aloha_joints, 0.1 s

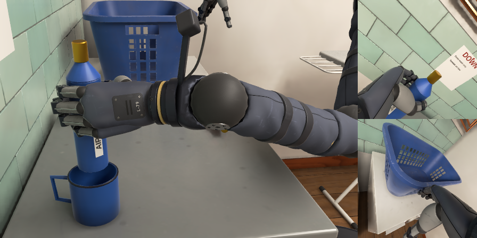R joints 107 6 -96 83 -109 80 -100, 587 72 241, 0 0 -100, 100 0 0, 96, tips 15 -12 123, 21 106 124, 4 106 125, -13 107 122, -28 104 102. L joints -12 49 70 72 87 -51 33, 373 801 237, 95 -27 -17, -27 -96 1, 44, tips 16 -15 124, 21 -73 125, 4 -75 125, -13 -75 121, -29 -70 110. Torso joints 698. Camera -52 1119 413, 55 -73 -40, -80 -60 1
[-0.218, 0.863, 1.223, 1.251, 1.522, -0.889, 0.577, 0.46, 0.016, -0.015, 0.124, 0.021, -0.073, 0.125, 0.004, -0.075, 0.125, -0.013, -0.075, 0.121, -0.029, -0.070, 0.110, 1.869, 0.104, -1.683, 1.446, -1.900, 1.389, -1.750, 1.00, 0.015, -0.012, 0.123, 0.021, 0.106, 0.124, 0.004, 0.106, 0.125, -0.013, 0.107, 0.122, -0.028, 0.104, 0.102, 0.698]

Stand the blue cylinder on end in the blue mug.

[-0.205, 0.823, 1.196, 1.226, 1.520, -0.880, 0.508, 0.31, 0.019, -0.049, 0.115, 0.020, -0.056, 0.121, 0.004, -0.065, 0.122, -0.012, -0.071, 0.121, -0.029, -0.071, 0.109, 1.869, 0.106, -1.683, 1.448, -1.900, 1.388, -1.749, 1.00, 0.015, -0.012, 0.123, 0.021, 0.106, 0.124, 0.004, 0.106, 0.125, -0.013, 0.107, 0.122, -0.028, 0.104, 0.102, 0.698]
